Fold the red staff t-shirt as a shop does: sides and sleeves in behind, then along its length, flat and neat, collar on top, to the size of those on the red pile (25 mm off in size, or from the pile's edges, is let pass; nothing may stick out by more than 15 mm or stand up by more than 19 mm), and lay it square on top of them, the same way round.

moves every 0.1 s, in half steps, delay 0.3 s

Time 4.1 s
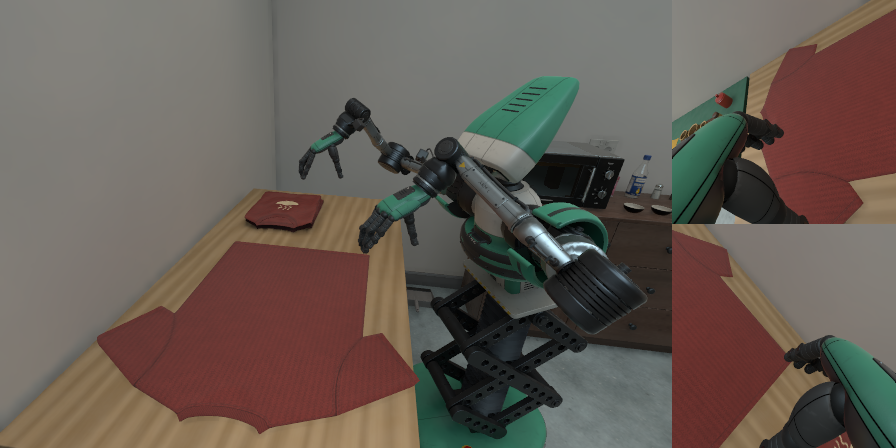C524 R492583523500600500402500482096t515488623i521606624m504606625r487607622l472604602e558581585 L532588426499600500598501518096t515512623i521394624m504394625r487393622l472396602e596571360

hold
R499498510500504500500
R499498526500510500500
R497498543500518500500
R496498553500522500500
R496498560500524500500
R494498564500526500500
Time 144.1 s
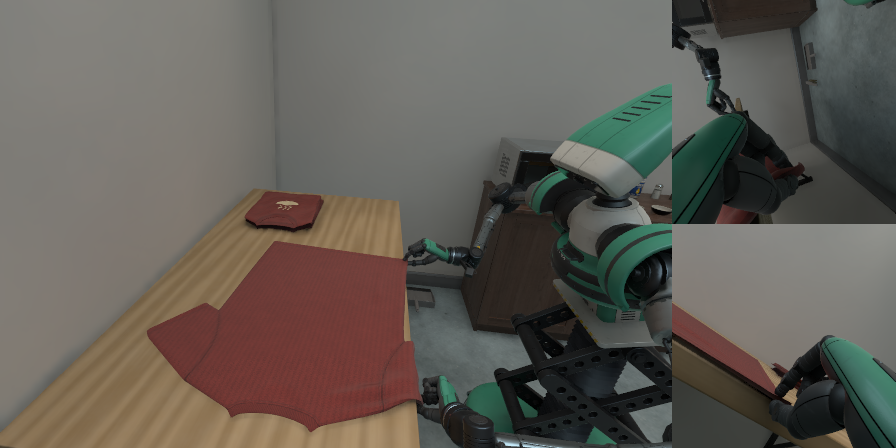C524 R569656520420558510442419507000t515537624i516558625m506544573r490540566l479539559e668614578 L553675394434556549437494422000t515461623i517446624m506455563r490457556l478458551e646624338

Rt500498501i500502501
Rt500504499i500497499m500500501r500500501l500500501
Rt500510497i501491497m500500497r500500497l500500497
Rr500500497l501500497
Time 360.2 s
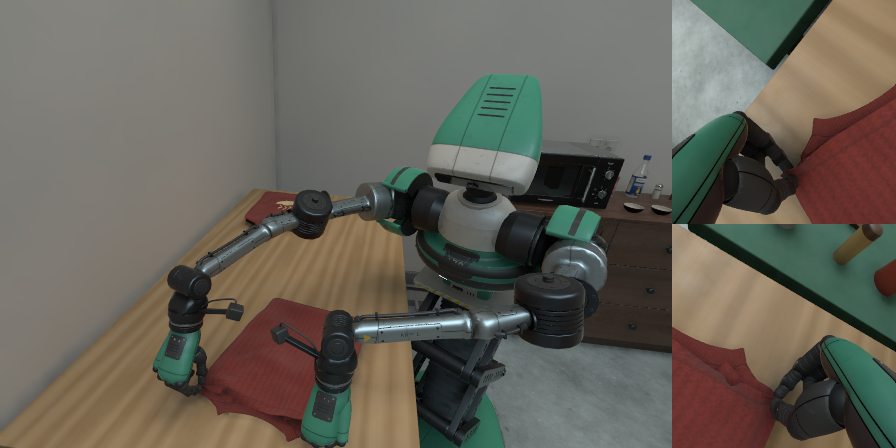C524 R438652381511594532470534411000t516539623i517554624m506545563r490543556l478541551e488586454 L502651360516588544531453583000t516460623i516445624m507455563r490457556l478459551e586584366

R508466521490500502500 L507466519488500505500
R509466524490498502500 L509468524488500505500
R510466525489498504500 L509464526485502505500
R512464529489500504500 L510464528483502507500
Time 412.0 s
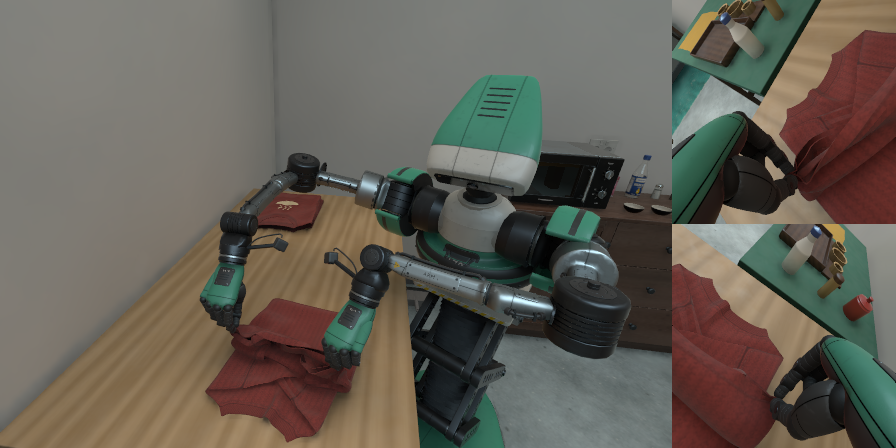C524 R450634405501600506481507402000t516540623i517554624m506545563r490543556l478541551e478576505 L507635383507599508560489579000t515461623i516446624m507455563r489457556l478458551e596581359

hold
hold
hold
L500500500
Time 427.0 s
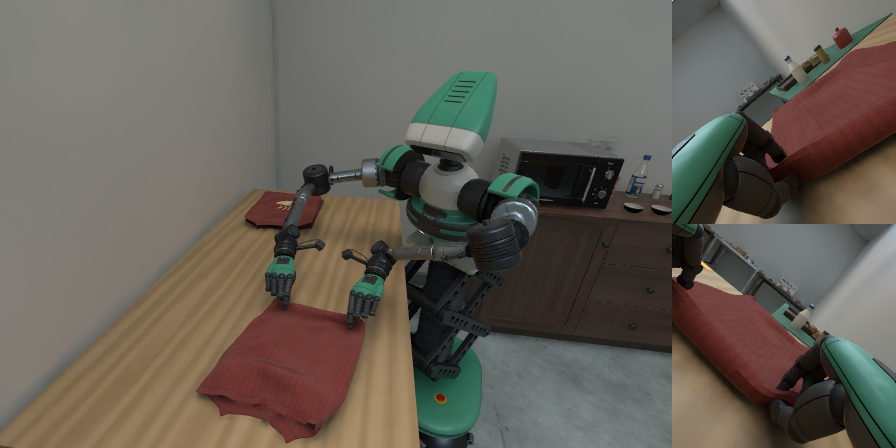C524 R473652448501585447501447415000t516538622i516557623m507544566r490540559l479540554e486603573 L517651432479585452534553578000t516461622i516442624m507457568r491460560l479460555e587584419

Rt501511496i502489496r500501499 Li502512496m500499498l500499498
Lt501490496
Ri501488496r500502499 Lm500499499r500499499
Lm500499499
Lr500499499
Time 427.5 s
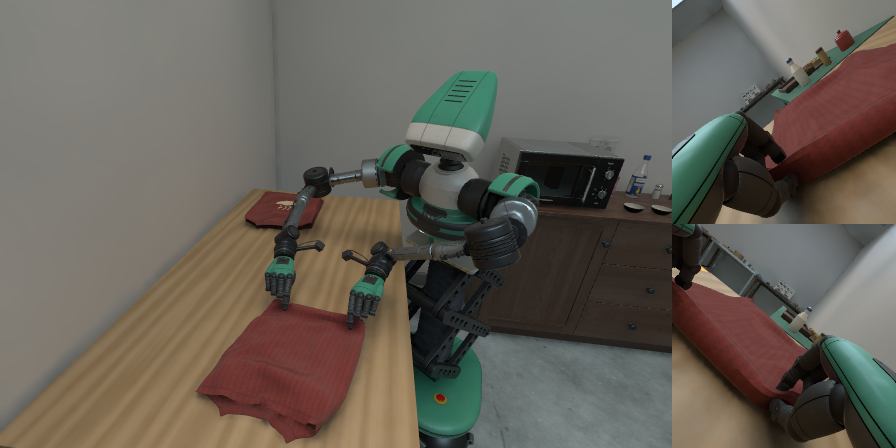C524 R472652448501584446501446416000t516538622i517557624m507545563r490542556l478542551e487605574 L517651432478584450534554577000t516461622i516441624m507456563r490459557l478458552e586584420

Rt501512496 Lt501489497r500498499
hold
Li502513496
Ri502488495
Lt500489496i502514495
Lt501488496
Rt501513496 Li503514495
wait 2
R500494500 L500494500t500487495
R502486501i502487495 L500486500i501515494
R502478501 L500478500
R499472502 L500474500
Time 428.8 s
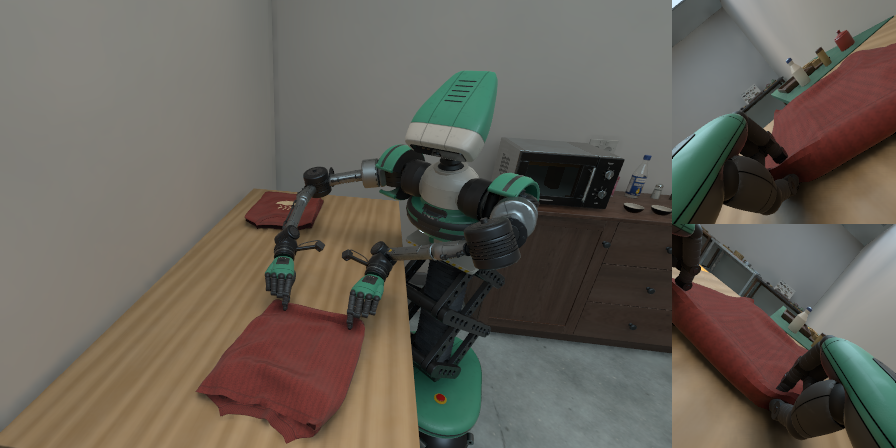C524 R473652448501584446501446416000t516539623i516557624m507545563r490543556l478542551e487605574 L517651432478584450534554577000t517461623i517442625m507455562r490457556l478458551e586584420

R499470502 L500472500
R502470501503500500500 L500472500
R503468500 L500470500
R500464500 L501466498501498498500e507478498
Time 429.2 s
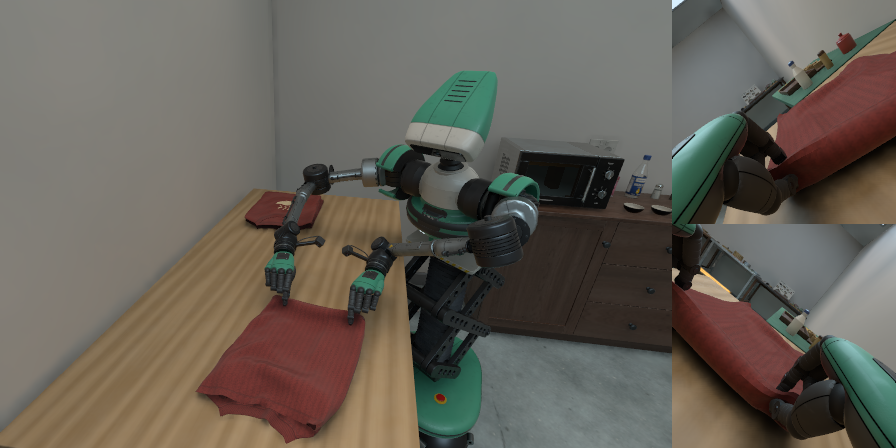C524 R472647448501584446501446416000t516539623i516557624m507545563r490543556l478542551e486602575 L516647432478584451534554577000t516460623i516442625m507455562r490457556l478458551e587582419

R500464500 L498464499e507476498
R500462500502500501500e497464500 L498462499e510478498
R500460500503500500500 L498462499501500498500e511482496
R500456497503500500500 L500460497e514476496
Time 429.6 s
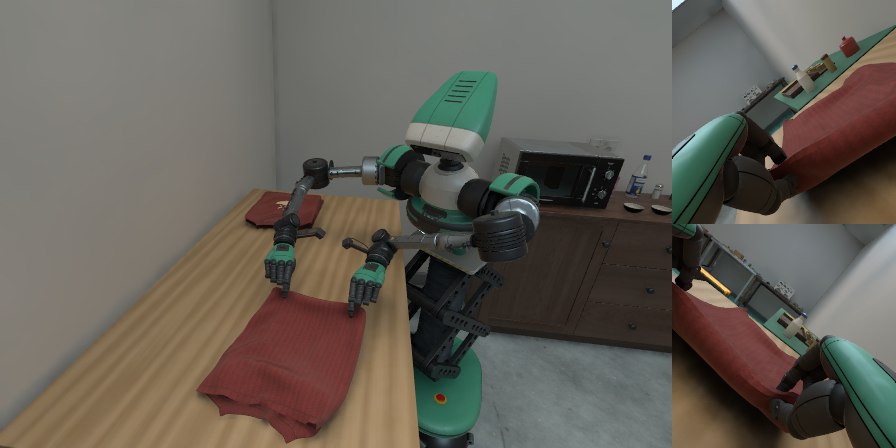C524 R473641448501585447501447415000t516539623i516557624m507545563r490543556l478542551e486597575 L516641432479585451534553578000t516461623i516442625m507455562r490457556l478458551e588579419

R500460497504498498500 L500460497503498497500
R498454493 L498454496503498497500
R498456493504498498500 L500456494503498497500
R498454493 L498454493503498497500
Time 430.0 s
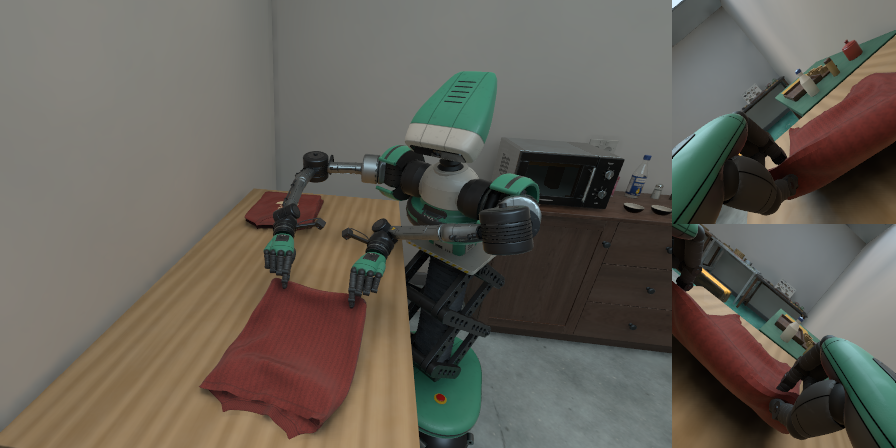C524 R473633448501585448501448415000t516539623i516557624m507545563r490543556l478542551e485590575 L516633431480585452534552578000t516461623i516442625m507455562r490457556l478458551e590575418

R498452493504498498500 L497454492503498497500
R498452493504498498500 L497454492503498497500e513474501
R497450492504496498500 L498452493503498497500
R497450492504496498500e502472486 L498450493504498495500
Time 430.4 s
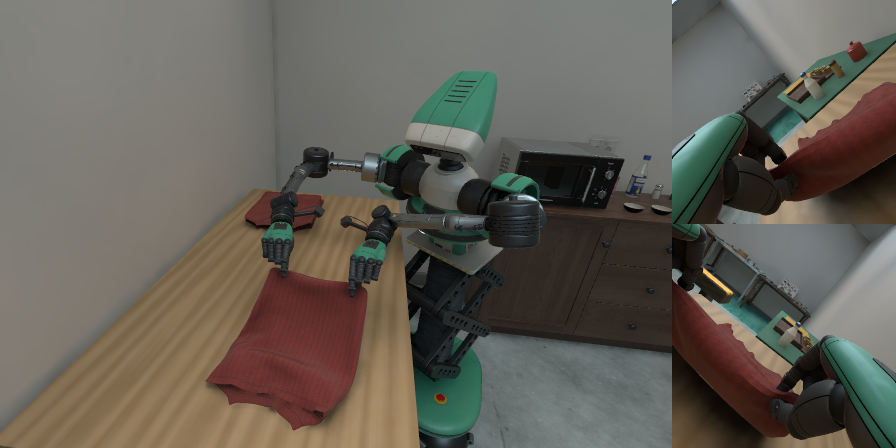C524 R472624446502587450502450413000t516539623i516557624m507545563r490543556l478542551e485586573 L516624430483587453534550580000t516461623i516442625m507455562r490457556l478458551e593571418

R497450492504498498500e502472483 L498450493504498495500
R498450493506498500500e502476483 L497452492504498495500
R500464494e502486491 L498464496
Re501492496 L498482499
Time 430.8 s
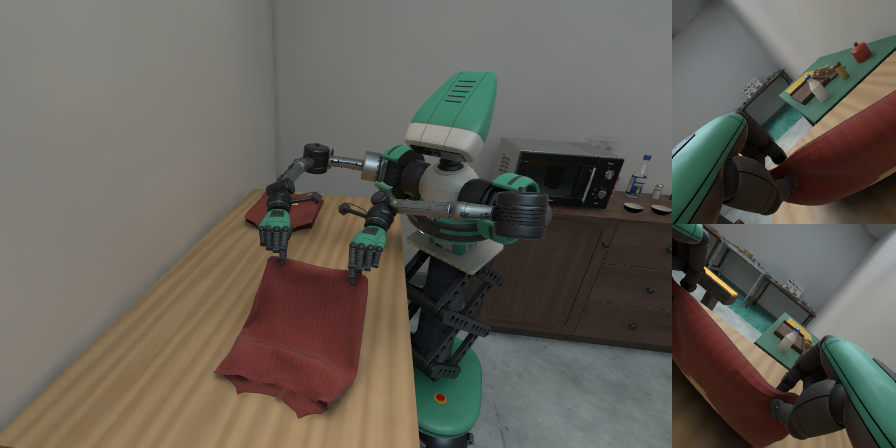C524 R471614444505588453503453412000t516539623i516557624m507545563r490543556l478542551e485582571 L515614428486588455534547581000t516461623i516442625m507455562r490457556l478458551e596566418

hold
hold
hold
R502498501
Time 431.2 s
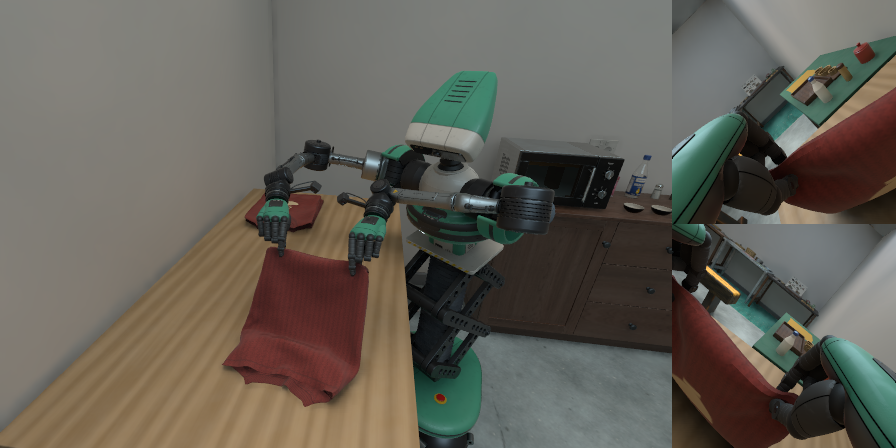C524 R471608444505589455503455411000t516539623i516557624m507545563r490543556l478542551e485578568 L515608427487589456534545582000t516461623i516442625m507455562r490457556l478458551e597563418

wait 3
R500480497500498500500 L500480500500498497500
R500458494503496500500 L500460497501496496500e502470513
R500446494504496498500 L498446496503496497500e508454518
R500448494504496498500 L498448496503496497500e508462515
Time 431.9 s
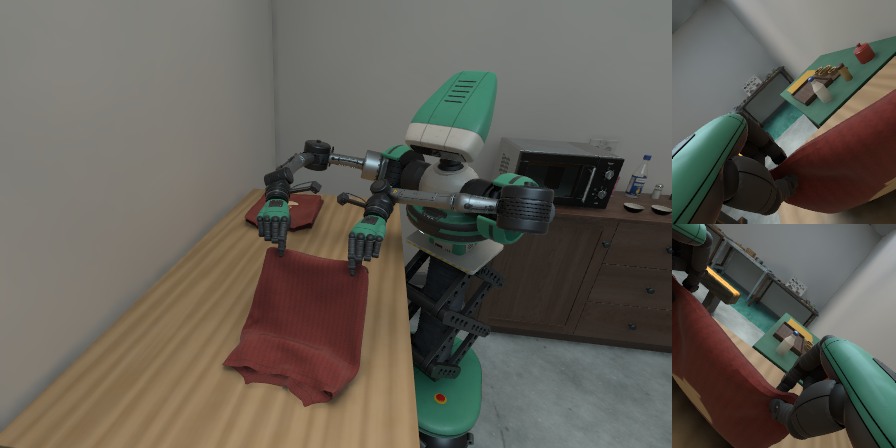C524 R471608444505589455504455411000t516539623i516557624m507545563r490543556l478542551e485578568 L515609427487589456534546582000t516461623i516442625m507455562r490457556l478458551e597563418

R498448496 L498450496503496497500e508466515
R500450494503498500500 L498450493503496497500e508464518
R497448495503498500500 L498450493503498497500e510466516
R500450494504498498500 L498450496503498497500
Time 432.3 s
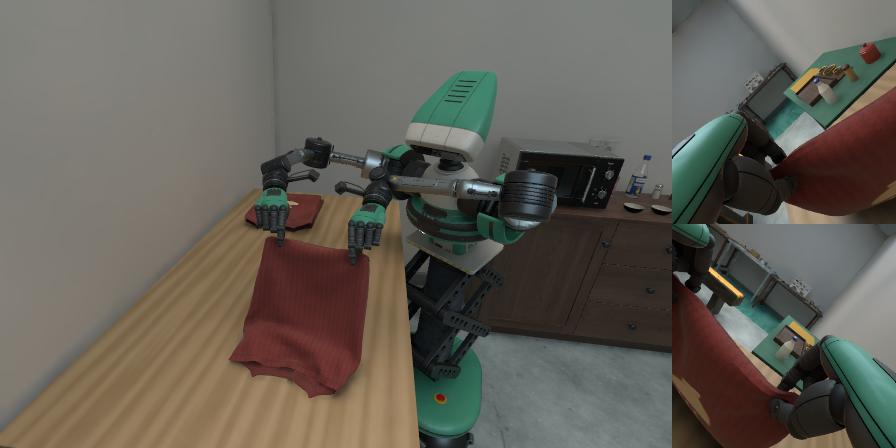C524 R471599442507590457505457410000t516539623i516557624m507545563r490543556l478542551e486575565 L514600426490590457533544584000t516461623i516442625m507455562r490457556l478458551e598556421

R500450494503498500500 L498450496503498497500
R500452494503498500500 L497452495503498497500
R497452495503498500500 L497454495503498497500
R498452493503498500500 L498454496500498497500
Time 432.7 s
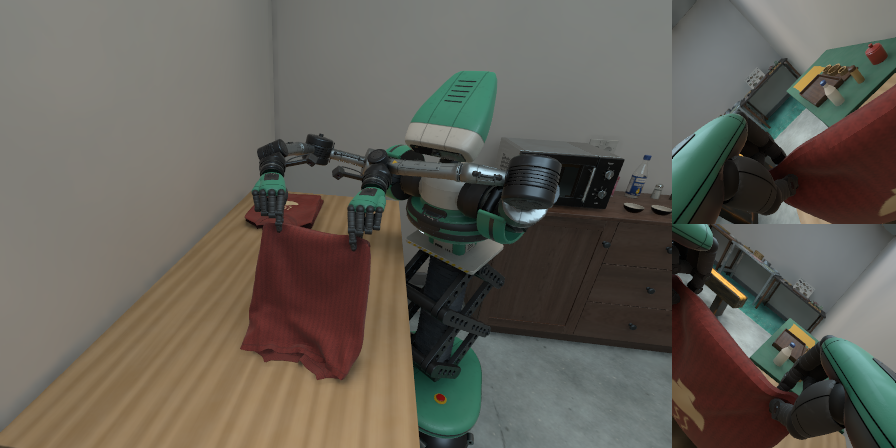C524 R470590441509591459507459409000t516539623i516557624m507545563r490543556l478542551e487571561 L514590425493591458533541585000t516461623i516442625m507455562r490457556l478458551e600550424

R500454494503498500500e513476476 L500454497500496497500
R500454497e511474478 L498456496e501482514
R500456497503498500500 L498456496501498498500
R498456496 L498456496501498498500
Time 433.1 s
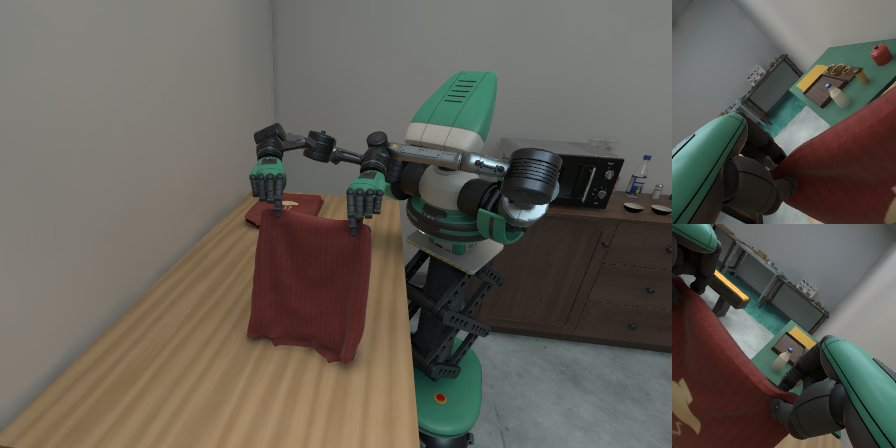C524 R470580440510592461508461408000t516539623i516557624m507545563r490543556l478542551e489567557 L513580424496591460532539586000t516461623i516442625m507455562r490457556l478458551e600548426

R500460494503498500500 L500460497503498497500
R500460494 L498462496
R500462497503498500500 L498462496501498498500
R500462497 L498464496501498498500
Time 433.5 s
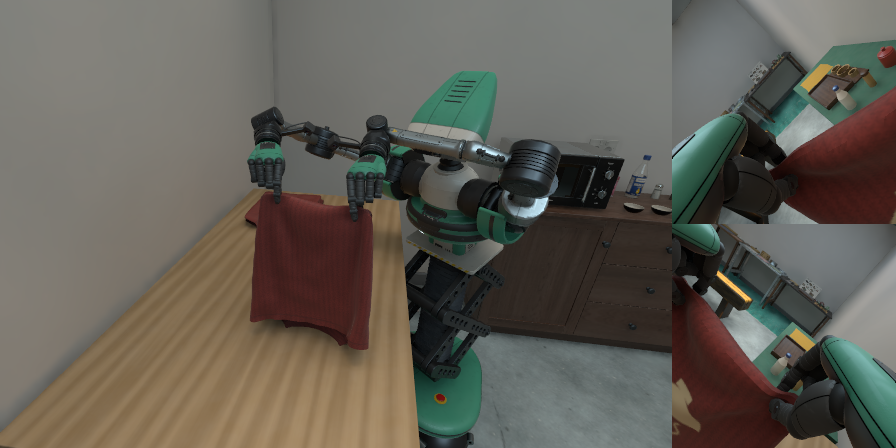C524 R470572439511592463509462408000t516539623i516557624m507545563r490543556l478542551e491563552 L513572423498592460531538587000t516461623i516442625m507455562r490457556l478458551e599545429

R500464497 L500466497501498498500
R500466497501500498500 L500468497501498498500
R500470497503498500500 L498470499e497486516
R500470497 L498470499
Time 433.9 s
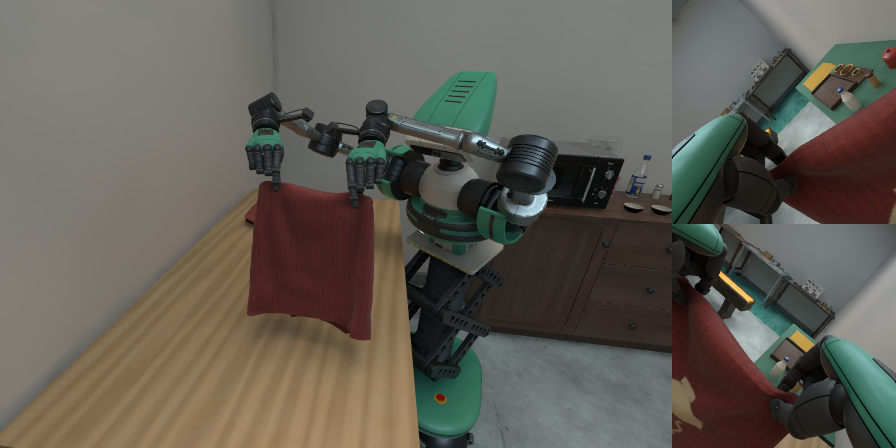C524 R469564438512593465510464407000t516539623i516557624m507545563r490543556l478542551e494560546 L513564422500592462530536588000t516461623i516442624m507455562r490457556l478458551e598543431

R500472497 L500474497501498498500
R501476498 L501476498
R501486498 L500486500
hold
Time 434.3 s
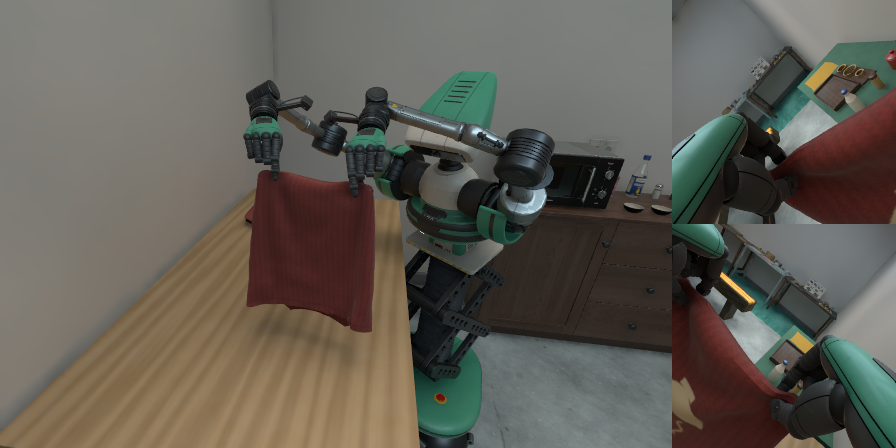C524 R469558437512593466511465407000t516539623i516557624m507545563r490543556l478542551e497557540 L512558421502593462530535589000t516461623i516442624m507455562r490457556l478458551e598541433

hold
R500498503501500498500
hold
hold
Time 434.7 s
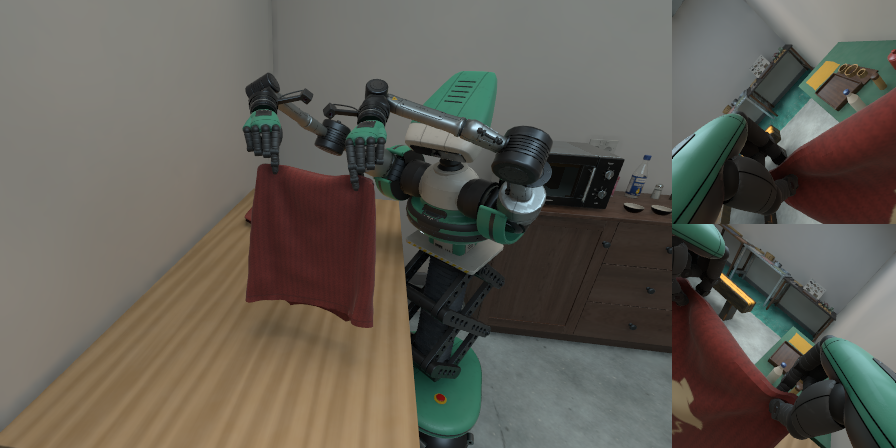C524 R469555437512593466511465407000t516539623i516557624m507545563r490543556l478542551e500556537 L512555421503593463529534589000t516461623i516442624m507455562r490457556l478458551e597540435

R501498498
hold
hold
hold
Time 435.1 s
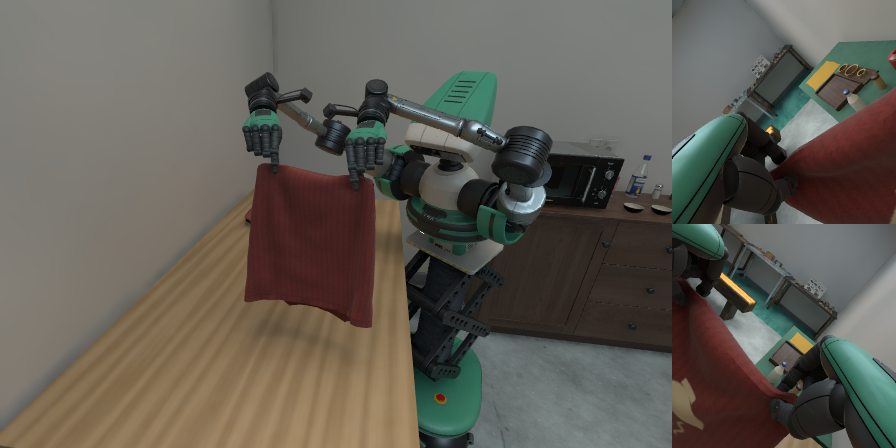C524 R469555437513593467510465407000t516539623i516557624m507545563r490543556l478542551e500555537 L512555421503593463529535589000t516461623i516442624m507455562r490457556l478458551e597540435

hold
hold
hold
hold
